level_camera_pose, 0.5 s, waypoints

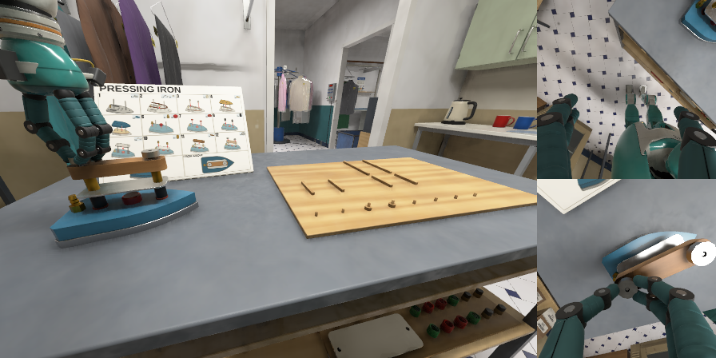R -309 76 283, -4 100 1, 100 4 -7, 16, tips 0 -18 145, 12 17 146, -12 15 146. L -277 -94 -71, 1 100 0, 62 0 78, 126, tips 0 75 145, 12 -74 147, -12 -74 147. Base. Head -52 23. Camera 213, 0 39 92, 100 0 0
R423519321496600501600504493016t500500500i500500500m500500500 L431477232501600500562500578126t500500500i500500500m500500500 B500500500 E500500

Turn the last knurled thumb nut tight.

R423519321497600501540503408002t500524488i500481492m500484493 L431476232500600500562500578126 E501500
